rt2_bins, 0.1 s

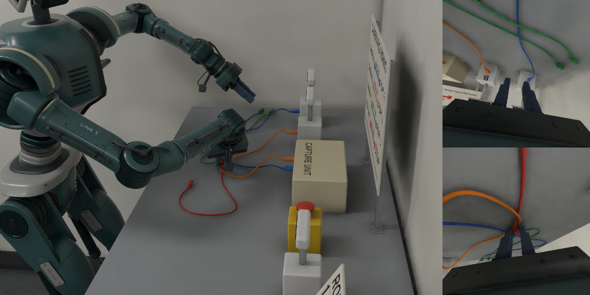R 434 129 868, -25 55 -80, -91 -42 -2, 17. L 486 386 967, 72 -1 -69, 1 100 0, 26. Base. Camera 704 -1265 1587, -17 89 -43, 98 17 -5

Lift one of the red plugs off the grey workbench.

0 128 128 128 128 128 128 255 128 128 128 128 128 128 195 128 128 128
